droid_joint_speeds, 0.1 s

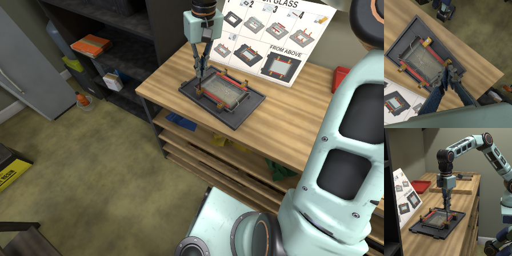R joints -13 34 52 79 -27 80 -165, 401 381 1023, 0 -1 -100, -76 64 -1, 4. Torso joints 271. Base. Head 30 58. Camera -21 170 1392, 46 27 -85, 51 -86 0

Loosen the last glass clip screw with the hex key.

[-0.15, -0.07, -0.23, -0.10, 0.14, 0.05, 0.89, 1.00, 0.000, 0.000, 0.000, 0.00, 0.00, 0.00]
